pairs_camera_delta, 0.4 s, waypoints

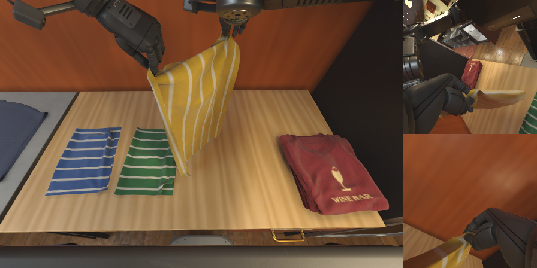R 62 -259 433, 0 26 97, 20 -95 25, 0, tips 12 40 101, 18 46 105, 8 48 106, -10 41 102, -23 43 92. L -104 -132 337, 0 32 95, -94 -31 10, 0, tips 14 -45 100, 18 -48 106, 4 -33 102, -11 -38 102, -23 -39 91. Base. Head 0 54. Camera 1479, 0 -58 -81

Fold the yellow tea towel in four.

R: position x=-35 y=-12 z=+5 rotation rx=-0.1 ry=-2.8 rz=-9.5 thumb thumb_x=+7 thumb_y=+31 thumb_z=-22 index index_x=-2 index_y=-22 index_z=-12 middle middle_x=-3 middle_y=-14 middle_z=-7 ring ring_x=+0 ring_y=+1 ring_z=+1 little little_x=+0 little_y=+0 little_z=+0 | L: position x=+9 y=+18 z=-14 rotation rx=+0.9 ry=+3.1 rz=+9.9 thumb thumb_x=+6 thumb_y=-27 thumb_z=-22 index index_x=-2 index_y=+26 index_z=-14 middle middle_x=+1 middle_y=+5 middle_z=-3 little little_x=+0 little_y=-1 little_z=+0 | base forward=+0 left=+0 turn_left=+0.0 | head pan=-0.1 tilt=+0.0
